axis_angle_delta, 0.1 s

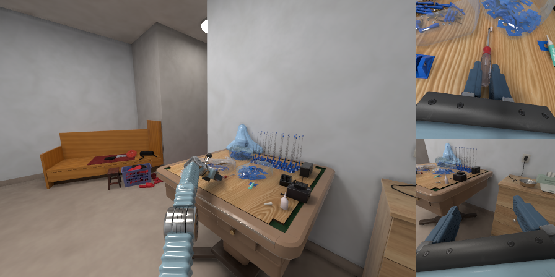R 316 -255 170, 90 44 -7, 44 -86 27, 94. L 676 622 28, 83 -4 -55, -5 -100 0, 18. Camera 37 67 420, 69 70 -18, 71 -70 0

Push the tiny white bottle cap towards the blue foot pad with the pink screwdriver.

right position: 0.0 0.0 0.0; rotation: 0.51 -0.86 -0.09 0.1
left position: -0.2 -0.1 0.0; rotation: -0.03 0.00 -1.00 2.5; gripper: 0.0
